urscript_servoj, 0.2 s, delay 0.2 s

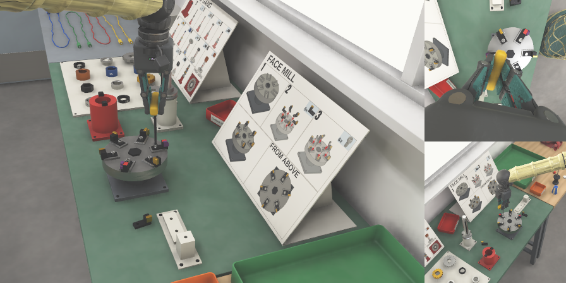R joints 137 11 39 79 145 73 148, 828 -33 214, 0 0 -100, -94 35 0, 17. Torso joints 475. Camera 570 -915 700, 35 76 -54, 92 -39 5
servoj([2.3892, 0.1932, 0.6883, 1.3817, 2.5384, 1.2684, 2.5785])
rq_move(217)
set_torso([0.475])

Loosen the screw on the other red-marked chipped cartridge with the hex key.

servoj([2.3848, 0.1932, 0.6867, 1.3858, 2.5355, 1.2607, 2.5786])
rq_move(255)
